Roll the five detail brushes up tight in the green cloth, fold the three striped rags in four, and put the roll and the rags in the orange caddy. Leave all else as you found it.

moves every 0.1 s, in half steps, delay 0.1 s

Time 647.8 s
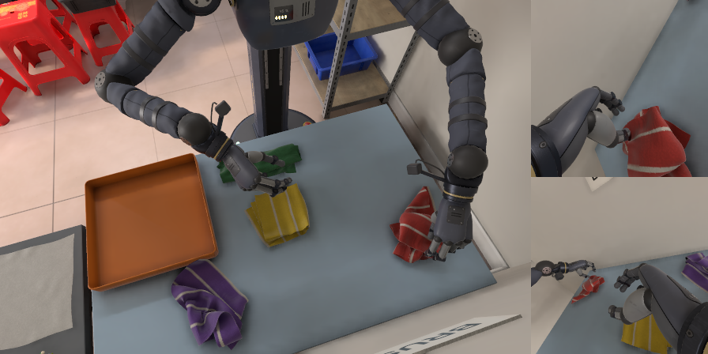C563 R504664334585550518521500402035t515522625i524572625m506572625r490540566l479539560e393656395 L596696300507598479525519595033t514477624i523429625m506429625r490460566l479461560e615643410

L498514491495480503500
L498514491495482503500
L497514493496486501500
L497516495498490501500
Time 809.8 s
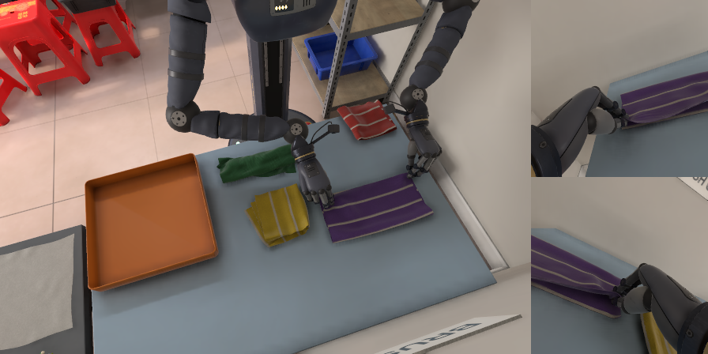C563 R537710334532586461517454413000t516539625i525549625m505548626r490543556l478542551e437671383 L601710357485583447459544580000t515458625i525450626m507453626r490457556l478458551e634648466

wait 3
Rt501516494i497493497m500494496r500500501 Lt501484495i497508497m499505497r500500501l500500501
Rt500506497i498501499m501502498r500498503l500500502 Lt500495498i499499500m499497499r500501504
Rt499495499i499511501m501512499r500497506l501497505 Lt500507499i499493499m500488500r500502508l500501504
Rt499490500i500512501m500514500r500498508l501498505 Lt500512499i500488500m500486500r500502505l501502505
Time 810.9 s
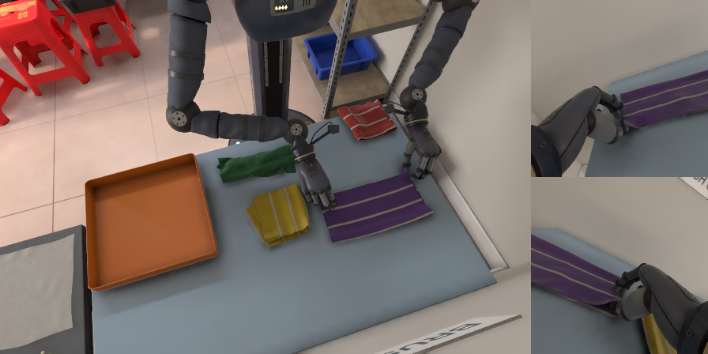C563 R537710334532586461517454413019t515530624i524564626m506564625r490540565l478540556e437672383 L601710357485583447459544580019t515470624i524435626m507438625r490460562l479460556e634649466

Rl500500502 Lt500499500r500500502l500500502
Lt500499500r500500502
Rl501500501 L500498500
R500498500
R500498502 Ll501501501
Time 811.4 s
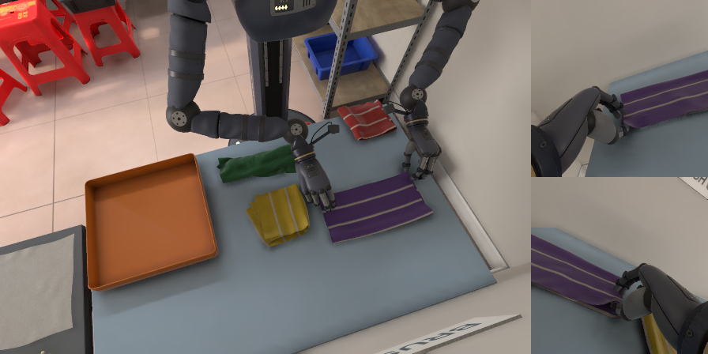C563 R537710334532586461517454413019t515530624i524564625m506564625r490540566l478540559e437672383 L601710357485583447459544580018t515470624i524437626m507437625r490459566l478460559e634649466

R498498501 L500498500
R494498507 L499498504
R493498515 L500498510
R489496522e487498503 L501496515
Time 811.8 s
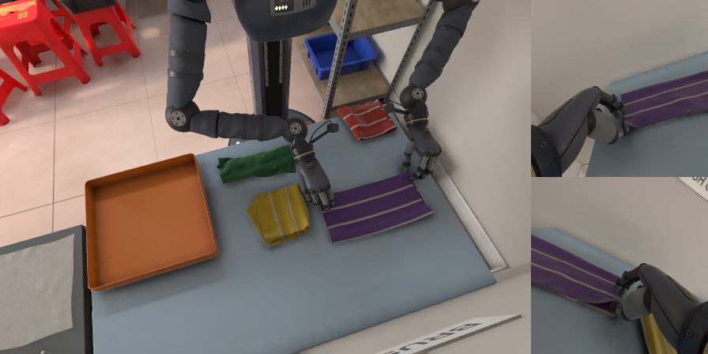C563 R536709335532586461517454413019t515530624i524564625m506564625r490540566l479540559e436672383 L600710357485583447459544580018t515470624i524437626m507437625r490460566l479461560e634648467

R484492527e483498502 L502492519
R484484527t500494500i500506501m500505501e483498504 L501484521t500506500i500494500m500494500
R484478527e482498506 L501476521
R486468524i500505500e484494500 L502468517
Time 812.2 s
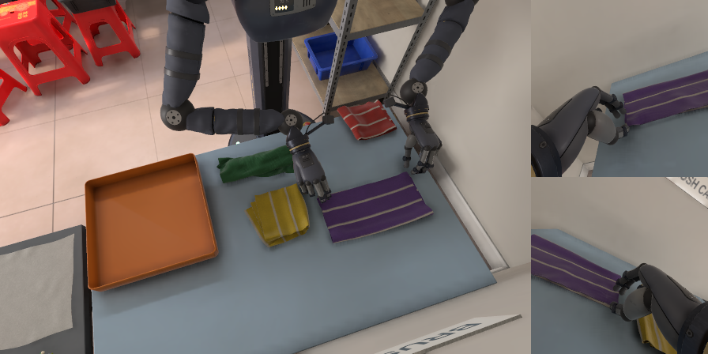C563 R533707341532586461517454413024t515528625i524566626m506566625r490540566l479540559e433672384 L601707361485583447459544580023t515472624i524434626m507434625r490460566l479461560e635646470

R492464517501498502500m500502500 L504464511500504498500
R498464508501492504500t500494500i500506500m500506500 L500462502503508495500t500507500i500493500m500493500
R503468503502488509500t500486500i500514500m500514500 L497468493506512493500t500515500i500485500m500485500
R510474500504482511500t500478500i500521500m500522500 L493476484509516490500t500522500i500479500m500478500
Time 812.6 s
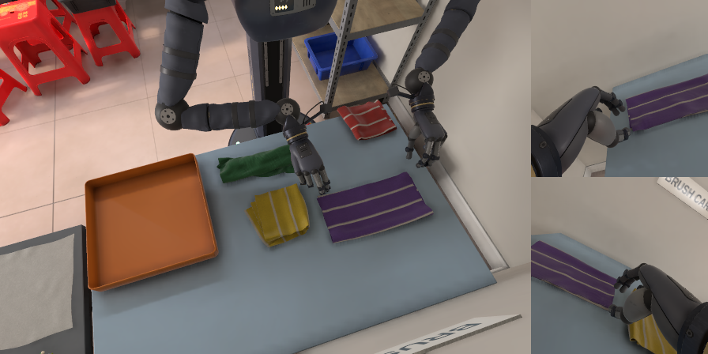C563 R531700344531587462521455413035t515522625i524572626m506572626r490540566l479540559e430670383 L601699363485584449463543582036t515479624i524427626m507428625r490460566l479461560e638640472

R517482496503478513500 L492482473511520486500t500517500
R522488495502474517500 L489488467512524484500
R524492495504472519500i500503500 L490490465512526484500
R524492493504470517500e509458461 L487492466514528483500
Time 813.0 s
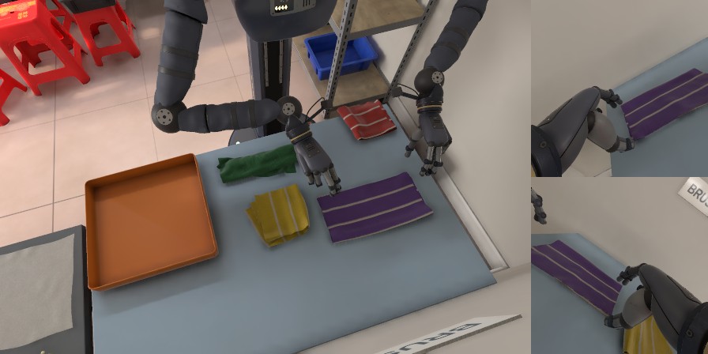C563 R535696344527591470541461418074t515502625i524591625m506592626r490540566l479540559e430664377 L599696358487590458481539590074t515498624i524409626m507409625r490460566l479461560e640636467

R524492493504470517500 L487492466514528483500
R522492495504470519500 L488492464514528483500
R524492495506470520500 L488492464514526483500e502460439
R524492495506470518500 L485490466514526483500
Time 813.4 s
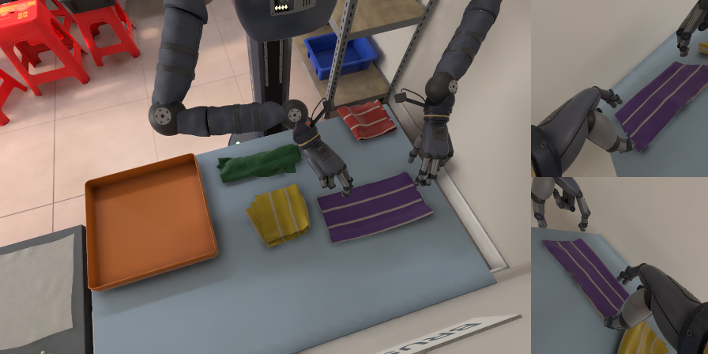C563 R540695343519596478564471429075t515501624i524592626m506592626r490540566l479540559e433656369 L597695351491595470505530595075t515498624i524409626m507408625r490460566l479461560e640631456

R524492493504472517500 L485490466514528483500
R524494495504472517500 L485492466512528484500
R524494495504470517500 L485494466512528484500
R525496498503470515500 L485496468511530486500
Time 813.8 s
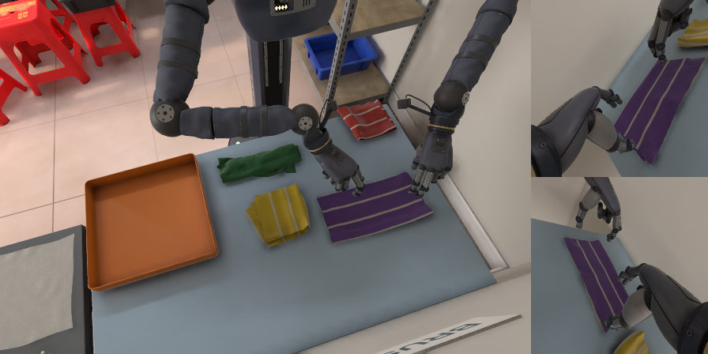C563 R545694342510598484581483444075t515501624i524592626m506592626r490540566l479540559e439647362 L594693343498598481528519594075t515498624i524409626m507408625r490460566l479461560e639621441

R525496500504472511500 L482498469510530490500
R524500502504472509500 L480500471510530492500
R525502500504472507500 L478502472508532494500
R526506502505470505500e528470486 L478504472505534497500
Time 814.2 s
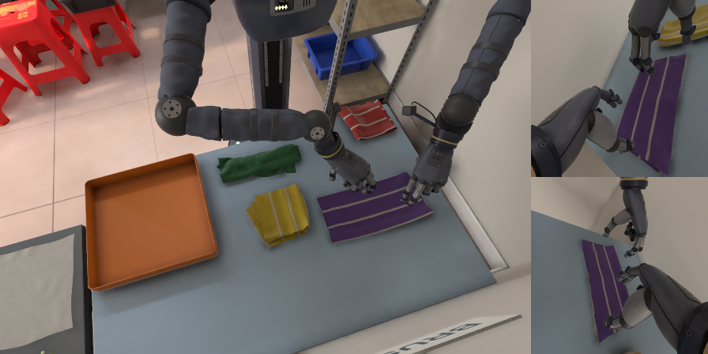C563 R550693342504599488592492462075t515501624i524592626m506592626r490540566l479540559e445640358 L590693337503599488550509586075t515498624i524409626m507408625r490460566l479461560e634610427

R526506502503470503500 L475508474504534499500
R526506502503472503500 L475508476506536499500
R526506504505472503500 L473506475506536499500
R526506502505472503500 L473506473504536501500
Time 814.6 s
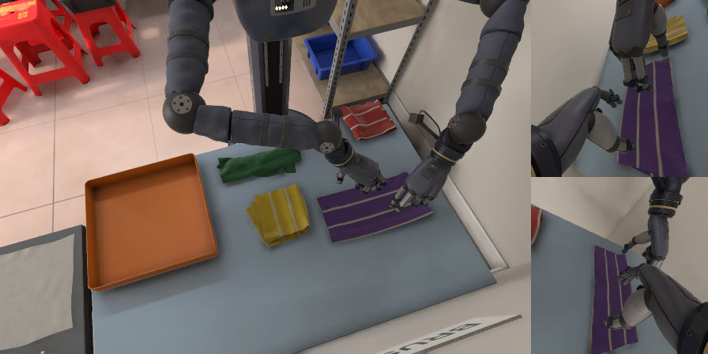C563 R556695342503600492598496483075t515501624i524592626m506592626r490540566l479540559e451635356 L585695331501600492570505571075t515498624i524409626m507408625r490460566l479461560e629616420

R524506502503472503500 L475506474504534499500
R524508502503472503500 L475508474504534499500
R526506504503472503500 L475506474504534499500
R526506504505472503500 L477506476504534499500
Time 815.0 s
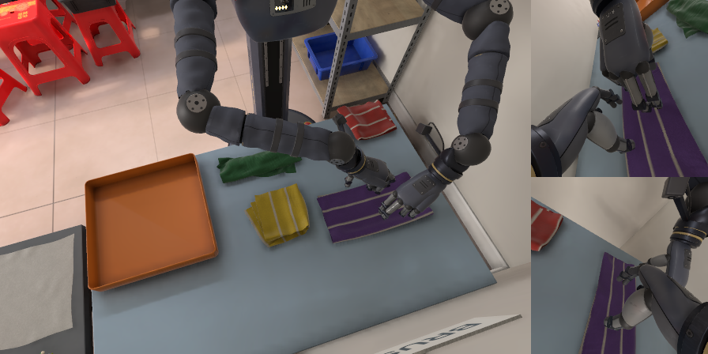C563 R562696342502600496600498504075t515501624i524592626m506592626r490540566l479540559e459634356 L579696326499600496586503550075t515498624i524409626m507408625r490460566l479461560e621624411

R524506503503474503500 L477506476504530499500
R518506502501478502500 L480506481504526499500
R514504501501484502500 L485504486502520499500
R510502500502490500500 L490502490502512499500
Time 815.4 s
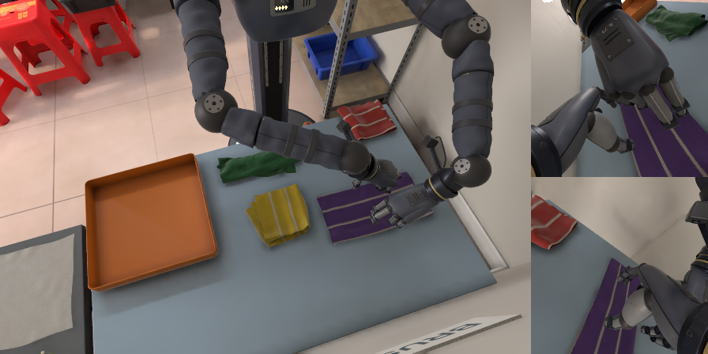C563 R566698343500600499598500522075t515501624i524592626m506592626r490540566l479540559e468636357 L575697321499600499595501531075t515498624i524409626m507408625r490460566l479461560e608628402

R506500501502494500500 L495500495502506500500
L498500500500504500500
L500500500
hold
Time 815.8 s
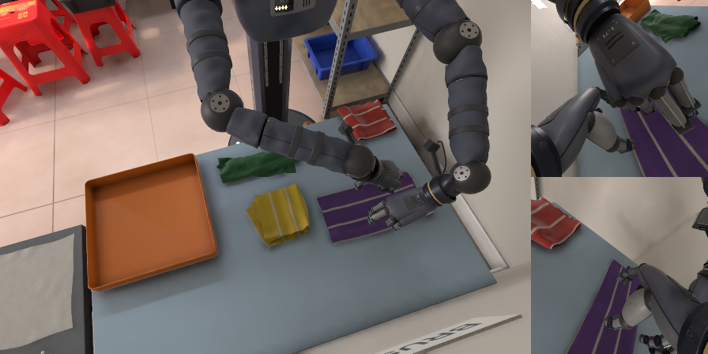C563 R567698343500600500597500526075t515501624i524592626m506592626r490540566l479540559e471637358 L573698320499600500597501526075t515498624i524409626m507408625r490460566l479461560e603629398

hold
R500504500 L500504500
R500518500e500514498 L500518500e502512500
R500534500e499532498 L500534500e502530500
R500544500e498544500 L502544500e502544500
